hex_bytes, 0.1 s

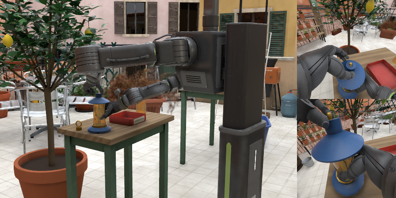R -240 377 1591, -68 64 -36, -48 0 88, 51, tips 14 8 104, 18 71 105, 4 72 105, -10 69 102, -23 67 92. L -246 256 1582, 34 77 55, 85 0 -52, 42, tips 13 -13 104, 20 -67 105, 5 -68 105, -9 -34 55, -18 -33 50. Base. Camera 448, 0 18 98, 100 0 0

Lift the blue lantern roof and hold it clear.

8008008008008008008DE8008008008008008008008008008008008008008008008057FC81780080080079A800800800800800800800800800800800800800800800800800800
